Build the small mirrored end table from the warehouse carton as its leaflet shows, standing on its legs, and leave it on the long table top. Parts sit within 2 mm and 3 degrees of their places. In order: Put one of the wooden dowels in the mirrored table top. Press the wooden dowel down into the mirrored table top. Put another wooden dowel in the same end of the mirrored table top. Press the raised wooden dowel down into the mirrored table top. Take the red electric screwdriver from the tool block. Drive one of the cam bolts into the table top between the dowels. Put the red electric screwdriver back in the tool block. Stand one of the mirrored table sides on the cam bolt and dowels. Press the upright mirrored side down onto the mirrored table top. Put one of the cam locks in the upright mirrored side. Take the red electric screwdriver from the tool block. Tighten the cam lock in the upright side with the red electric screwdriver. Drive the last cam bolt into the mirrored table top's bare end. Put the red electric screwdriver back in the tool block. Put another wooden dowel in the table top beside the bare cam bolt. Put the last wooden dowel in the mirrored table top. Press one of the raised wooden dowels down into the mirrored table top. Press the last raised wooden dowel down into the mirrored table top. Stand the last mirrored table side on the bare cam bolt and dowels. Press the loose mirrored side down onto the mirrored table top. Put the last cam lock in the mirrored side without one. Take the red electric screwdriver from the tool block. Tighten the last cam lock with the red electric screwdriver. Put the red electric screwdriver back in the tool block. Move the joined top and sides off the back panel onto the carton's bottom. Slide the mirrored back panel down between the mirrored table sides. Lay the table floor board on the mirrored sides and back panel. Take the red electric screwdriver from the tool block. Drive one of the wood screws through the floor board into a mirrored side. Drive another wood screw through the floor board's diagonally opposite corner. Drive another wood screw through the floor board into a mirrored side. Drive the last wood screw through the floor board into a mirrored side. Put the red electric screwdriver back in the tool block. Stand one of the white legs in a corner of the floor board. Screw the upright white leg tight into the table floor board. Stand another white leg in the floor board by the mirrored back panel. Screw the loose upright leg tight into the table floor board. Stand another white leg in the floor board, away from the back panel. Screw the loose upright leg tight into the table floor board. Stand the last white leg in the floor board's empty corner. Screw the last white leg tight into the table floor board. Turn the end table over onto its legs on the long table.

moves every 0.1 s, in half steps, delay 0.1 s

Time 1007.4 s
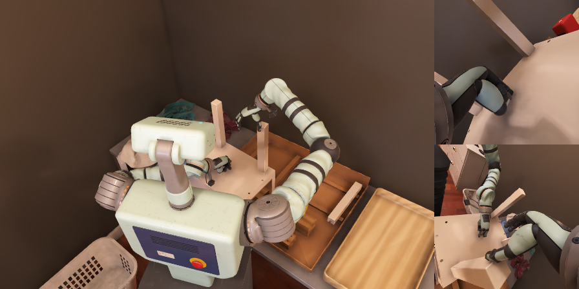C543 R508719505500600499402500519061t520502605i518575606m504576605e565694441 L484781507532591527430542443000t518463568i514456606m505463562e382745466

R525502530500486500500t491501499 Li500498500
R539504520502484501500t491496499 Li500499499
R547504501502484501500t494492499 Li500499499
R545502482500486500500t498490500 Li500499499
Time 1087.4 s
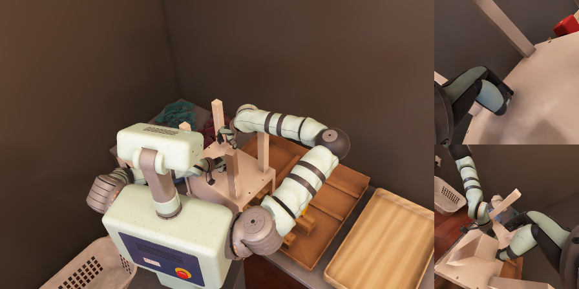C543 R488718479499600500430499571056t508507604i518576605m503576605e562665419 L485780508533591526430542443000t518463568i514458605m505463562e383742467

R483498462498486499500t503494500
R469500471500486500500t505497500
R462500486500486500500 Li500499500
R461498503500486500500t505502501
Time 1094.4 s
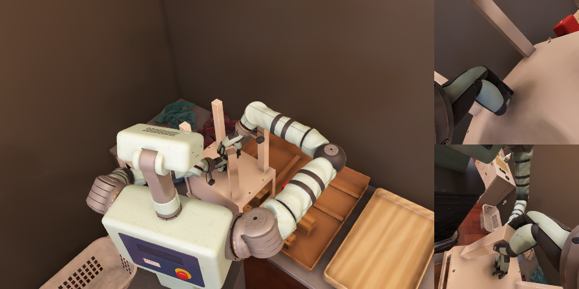C543 R490723470500600500400500492029t514518604i517558605m504561605e563683423 L485781508533591526430542443000t518463568i514457605m505463562e383742467

R502498501500556500500t503543478i500469486m500487496 Li500500499
R502498501499558502500t504546474i501466483m500485495e517462470 Li500500499
R501498503499558502500t505550469i499463480m500483493 Li500500499
R499498502500556500500i498464480 Li500500499
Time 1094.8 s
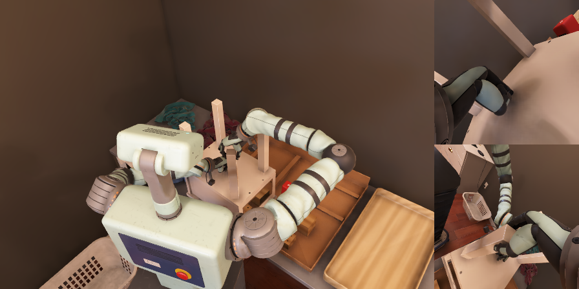C543 R490723470499600500406499533029t513519604i518558605m504562605e567678417 L485781508533591526430542443000t518463568i514457605m505463562e383742467

R502498501500556500500 Li500500499
R502498501500556500500 Li500500499
R501498503500558500500 Li500500499
R501498503500554500500 Li500500499
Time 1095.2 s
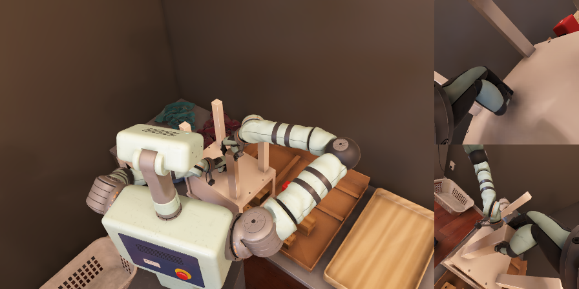C543 R490723470500600500428500570029t512519604i518558605m505562605e567668413 L485781507533591526430542443000t518463568i514457605m505463562e383742467

R501498503500542500500 Li500501499
R502498501500532500500 Li500501499
R502498501500528500500t507545475i498468484m499485494 Li500501499
R501498503500528500500t506539481i498472488m499487496 Li500501499
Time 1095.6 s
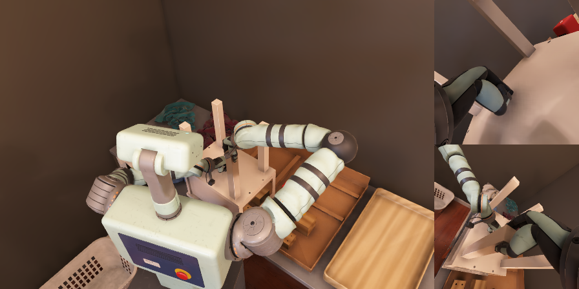C543 R490723470500600501455499589029t511519604i518558605m505562605e564661414 L485781507533591526430542443000t518463568i514457605m505463562e383742467

R504498502500528500500t506538482i498473488 Li500501499
R502498501499528502500i498473489 Li500501499
R502498501499528502500 Li500501499
R502498501498526499500 Li500501499
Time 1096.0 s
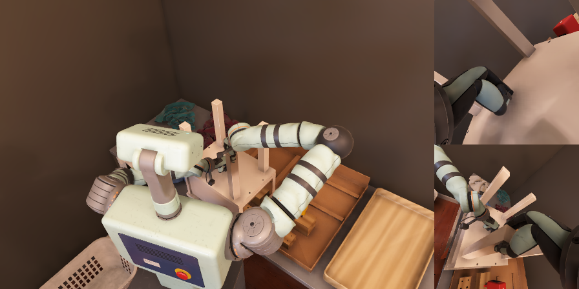C543 R490723470499600501473499596029t512519604i519558605m504562605e562659415 L485781507533591526430542443000t518463568i514457605m505463562e383742467

R502498501498526499500i499472488 Li500501499
R502498501500528500500t505542478i499469485m500486495 Li500501499
R502498501500528500500t504540480i500470486m500487495 Li500502499
R504498502500526500500t504538482i499472488m500488496
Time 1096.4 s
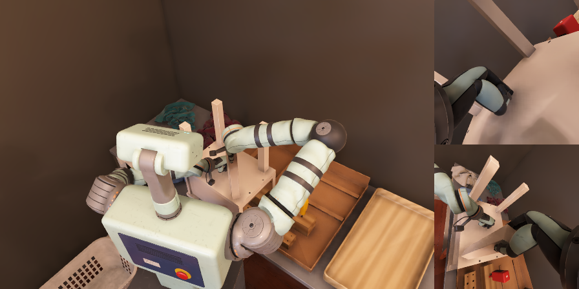C543 R490723470499600501493499600029t513519604i518558605m503562605e558655417 L485781508533591526430542443000t518463568i514457605m505463562e383742467

R502498501498526499500
R502498501498528499500 Li500502499
R502498501500528500500
R502496501500524500500
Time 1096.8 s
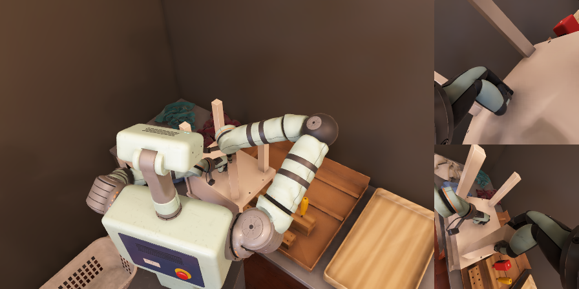C543 R490723470499600500514500599029t513519604i520558605m503562605e552652419 L485781508533591526430542443000t518463568i514457605m505463562e383742467

R502498501500514500500
hold
Li500502499
R502498501498500499500 Li500502499
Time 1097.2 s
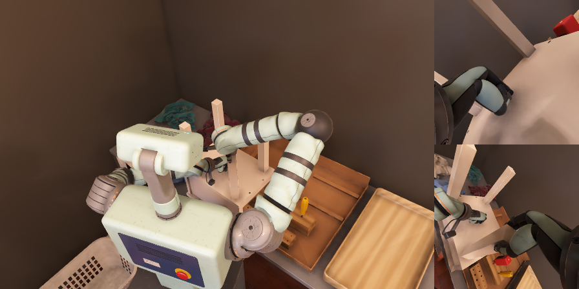C543 R490723470499600501523499597029t513519604i520558605m503562605e549649420 L485781508533591526430542443000t518463568i514457605m505463562e383742467

Li500502499
hold
Rt503529490i497480493m500491498
Rt501509499i499494499m500497500
Rt500499500i500501500m500501500
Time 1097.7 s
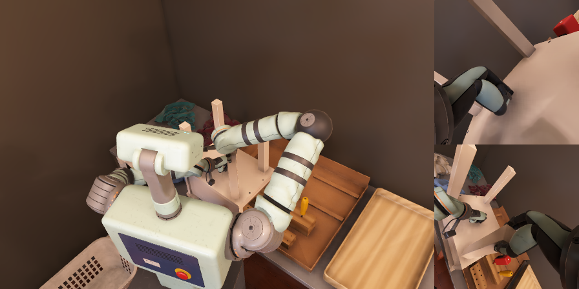C543 R490723470500600500523500597030t513518604i519558605m503562605e548649420 L485781508533591526430542443000t518463568i514457605m505463562e383742467

Rt500499500i501501500
R501498498t500499500i501502500m500502500 Li500502499
Rt500499500i501502500m500502500
Rt500494499i500506500m500506500
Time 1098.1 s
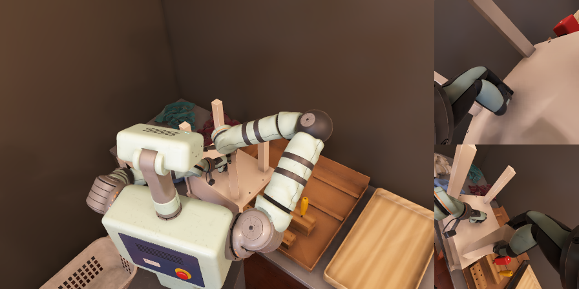C543 R490723470499600500523500597035t513515605i520561606m503564605e548649420 L485780508533591526430542443000t518463568i514457605m505463562e383742467

Rt500490499i499511499m500513499
Rt500487500i498515500m500516500
Rt500489500m500511500
Rt500494500m500504500
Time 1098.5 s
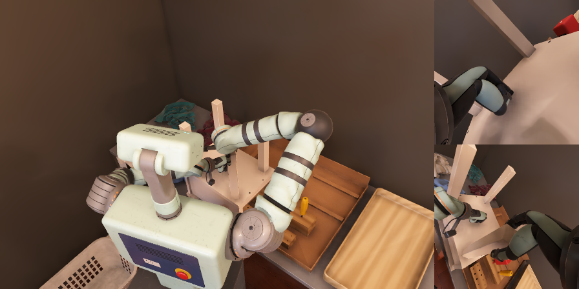C543 R490723470499600500523500597059t513505604i519574606m503578605e548649420 L485780508533591526430542443000t518463568i514457605m505463562e383742467

Ri499502500m500499500
Rm500497500
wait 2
R502498501500496500500 Li500501499
R502498501500488500500 Li500501499
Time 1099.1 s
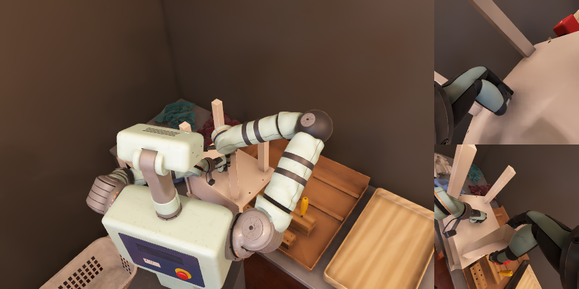C543 R490723470499600500523500597064t513501604i518577606m503578605e548649420 L485780508533591526430542443000t518463568i514457605m505463562e383742467

R502496501500478500500 Li500501499
R503496499500464500500 Li500501499
R503498499498442499500 Li500501499
R502498501500424500500 Li500501499
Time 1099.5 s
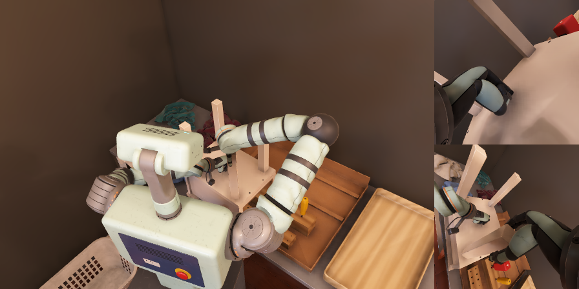C543 R491723470500600500506500600064t513501604i518577606m503578605e554652418 L485781508533591526430542443000t518463568i514457605m505463562e383742467

R502498501499412502500 Li500502499
R502498501499408502500
R501498503499406502500
R501498503499406502500
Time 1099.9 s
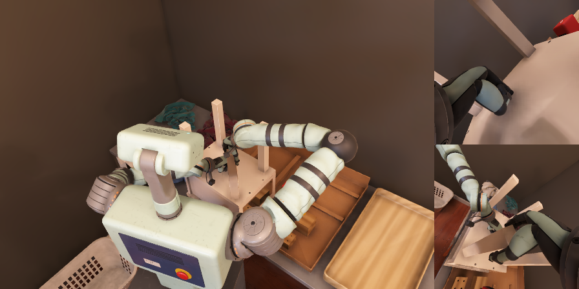C543 R491722469501600499445501584064t513501604i518577606m503578605e565663413 L485780508533591526430542443000t518463568i514457605m505463562e383742467

R501498503499406502500
R499498502499408502500 Li500501499
R497498501498418504500 Li500501499
R497498501498436504500 Li500501499
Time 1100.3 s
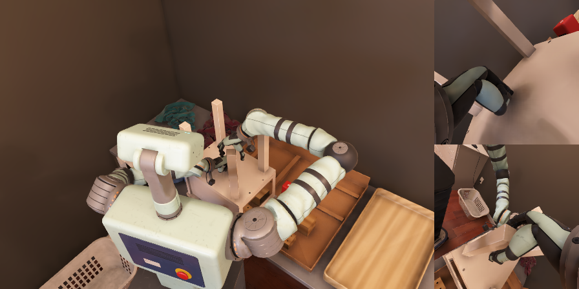C543 R491722470501600500404501528064t513501604i518577606m503578605e567676417 L485780508533591526430542443000t518463568i514457605m505463562e383742467

R497498501499466502500 Li500501499
R498498499500490500500 Li500501499
Li500501499
Li500501499
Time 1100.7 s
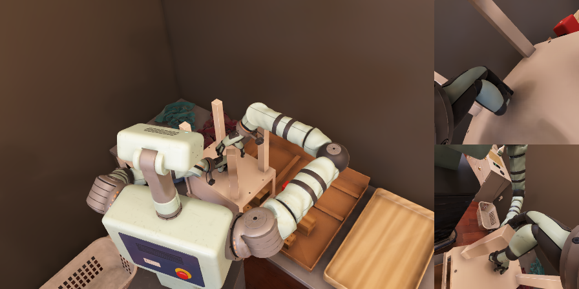C543 R491722470500600500400500498064t513501604i518577606m503578605e564681421 L485781508533591526430542443000t518463568i514457605m505463562e383742467

Li500501499
Li500501499
Li500501499
Li500501499
Li500501499
Li500500499
Li500500499
Li500500499
Li500500499
Li500500499
Li500500499
Rt500502500i500501499 Li500500499
Rt500507500i500497499m500495500 Li500500499
Ri500496500 Li500500499
Rt499506500i500494500m500495500 Li500500499
